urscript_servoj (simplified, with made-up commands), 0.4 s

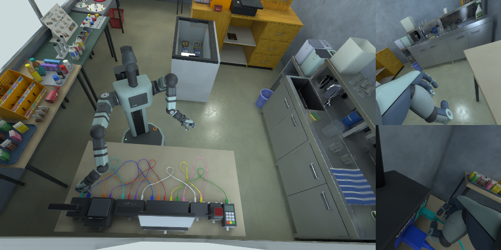R joints 104 23 2 56 52 -18 80, 547 -573 38, 36 -24 -90, -56 -83 0, 8, tips 15 25 91, 14 54 92, 6 36 62, -8 34 56. L joints 145 0 11 130 46 3 102, 456 310 135, 42 0 -91, 1 -100 0, 22, tips 14 -16 90, 14 -63 91, 5 -36 62, -8 -34 55. Torso joints 691. Base. Camera 1043 -201 1336, -44 35 -83, 48 87 12
right: servoj([1.8136, 0.4077, 0.0376, 0.9780, 0.9051, -0.3105, 1.3906])
right: rq_move(229)
right: set_thumb([0.015, 0.025, 0.091])
right: set_index([0.014, 0.054, 0.092])
right: set_middle([0.006, 0.036, 0.062])
right: set_ring([-0.008, 0.034, 0.056])
left: servoj([2.5317, -0.0070, 0.1940, 2.2623, 0.8054, 0.0457, 1.7749])
left: rq_move(186)
left: set_thumb([0.014, -0.016, 0.090])
left: set_index([0.014, -0.063, 0.091])
left: set_middle([0.005, -0.036, 0.062])
left: set_ring([-0.008, -0.034, 0.055])
set_torso([0.691])
set_base([0.000, 0.000, 0.0000])

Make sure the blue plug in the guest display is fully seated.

right: servoj([1.9414, 0.4222, 0.0414, 1.1315, 0.9467, -0.2607, 1.3980])
right: set_middle([0.006, 0.037, 0.062])
left: servoj([2.5324, -0.0067, 0.1938, 2.2637, 0.8054, 0.0465, 1.7754])
left: rq_move(188)
left: set_thumb([0.014, -0.015, 0.090])
left: set_index([0.013, -0.063, 0.091])
left: set_middle([0.005, -0.037, 0.063])
